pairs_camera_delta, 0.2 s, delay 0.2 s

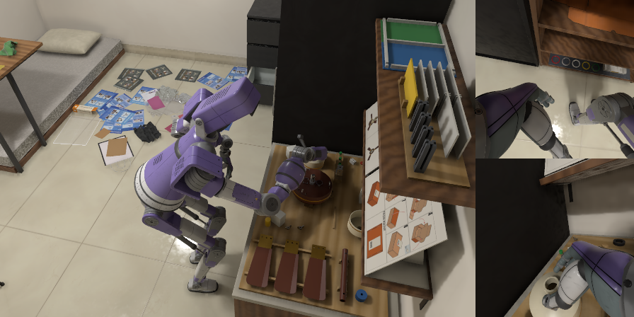R 388 -35 1868, -1 0 100, 100 -2 1, 30, tips 15 16 125, 15 78 125, 6 44 74, -10 40 66. L -105 114 2208, -58 82 5, -66 -43 -62, 96, tips 15 12 123, 21 -106 124, 4 -106 125, -13 -107 122. Base. Camera 2181, -1 -71 -71

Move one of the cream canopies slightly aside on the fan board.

R: position x=+0 y=+3 z=+10 rotation rx=+0.0 ry=+0.1 rz=+0.0 grip=-1 thumb thumb_x=+0 thumb_y=+0 thumb_z=+0 index index_x=+0 index_y=+0 index_z=+0 middle middle_x=+0 middle_y=+0 middle_z=+0 ring ring_x=-1 ring_y=+0 ring_z=+0 | base forward=+0 left=+0 turn_left=+0.0
